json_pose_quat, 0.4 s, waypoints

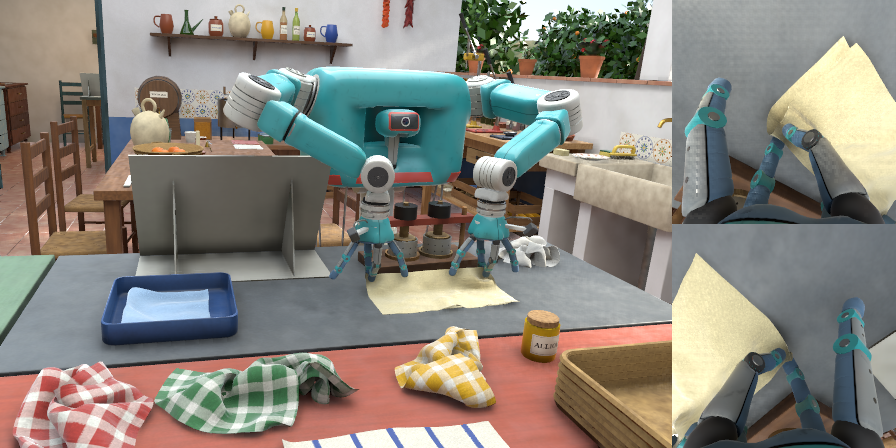R 442 -194 36, 0 0 -100, -100 8 0, 0, tips 0 -7 125, 81 0 120, 0 6 126, -75 0 122. L 471 64 37, 0 1 -100, 100 -8 0, 0, tips 0 7 125, 75 0 122, 0 -5 127, -75 0 122. Base. Camera 1489 -644 452, -91 32 -26, 32 95 4
{"right": {"position": [0.442, -0.194, 0.036], "rotation": [0.003, 0.677, -0.736, 0.000], "gripper": 0.000, "thumb": [0.000, -0.007, 0.125], "index": [0.081, 0.000, 0.120], "middle": [0.000, 0.006, 0.126], "ring": [-0.075, 0.000, 0.122]}, "left": {"position": [0.471, 0.064, 0.037], "rotation": [0.002, -0.736, -0.678, -0.003], "gripper": 0.000, "thumb": [0.000, 0.007, 0.125], "index": [0.075, 0.000, 0.122], "middle": [0.000, -0.005, 0.127], "ring": [-0.075, 0.000, 0.122]}, "base": [0.000, 0.000, 0.000]}

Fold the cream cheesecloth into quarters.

{"right": {"position": [0.415, -0.192, 0.020], "thumb": [0.000, 0.025, 0.097], "index": [0.084, 0.000, 0.117], "middle": [0.000, -0.039, 0.080], "ring": [-0.076, 0.000, 0.122]}, "left": {"position": [0.444, 0.066, 0.020], "rotation": [0.003, -0.736, -0.677, -0.003], "thumb": [0.000, -0.027, 0.096], "index": [0.076, 0.000, 0.122], "middle": [0.000, 0.041, 0.081], "ring": [-0.076, 0.000, 0.122]}}
